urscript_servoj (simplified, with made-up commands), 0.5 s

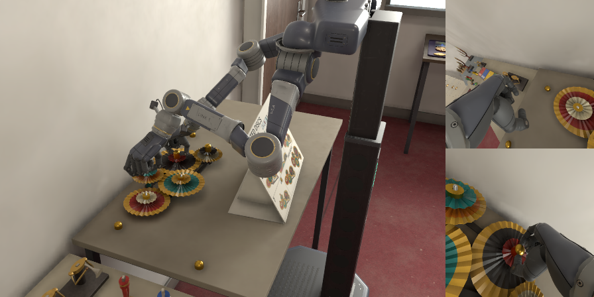R joints -15 65 -103 49 37 -59 92, 542 117 847, -1 0 -100, 100 -4 -1, 11, tips 17 28 106, 19 64 108, 6 43 70, -10 40 63, -21 39 56. L joints 85 59 -84 101 26 -86 67, 443 480 1004, -1 0 -100, -54 -84 0, 19, tips 16 -23 107, 17 -71 108, 6 -43 74, -10 -40 66, -21 -39 59. Torso joints 685. Base. Camera -201 1402 1735, 34 -79 -50, -92 -40 0
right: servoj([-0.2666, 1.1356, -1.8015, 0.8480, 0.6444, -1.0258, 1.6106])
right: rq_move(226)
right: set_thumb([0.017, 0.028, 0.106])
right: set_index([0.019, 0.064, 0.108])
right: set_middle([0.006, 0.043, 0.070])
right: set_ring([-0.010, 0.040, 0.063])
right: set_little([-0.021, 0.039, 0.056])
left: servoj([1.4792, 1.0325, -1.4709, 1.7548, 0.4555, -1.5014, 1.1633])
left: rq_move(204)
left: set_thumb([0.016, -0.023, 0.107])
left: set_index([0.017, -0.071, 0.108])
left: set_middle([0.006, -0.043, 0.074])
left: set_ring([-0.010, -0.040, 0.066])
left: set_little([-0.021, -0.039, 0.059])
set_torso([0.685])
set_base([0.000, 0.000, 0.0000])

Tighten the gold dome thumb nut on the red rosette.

right: servoj([-0.3447, 1.1265, -1.7475, 0.7613, 0.6586, -1.1255, 1.7076])
right: rq_move(255)
right: set_thumb([0.019, 0.046, 0.097])
right: set_index([0.022, 0.046, 0.098])
right: set_middle([0.007, 0.043, 0.065])
right: set_ring([-0.010, 0.040, 0.057])
right: set_little([-0.021, 0.040, 0.053])
left: servoj([1.4797, 1.0323, -1.4709, 1.7534, 0.4557, -1.4999, 1.1624])
left: set_index([0.017, -0.072, 0.108])
left: set_middle([0.006, -0.044, 0.073])
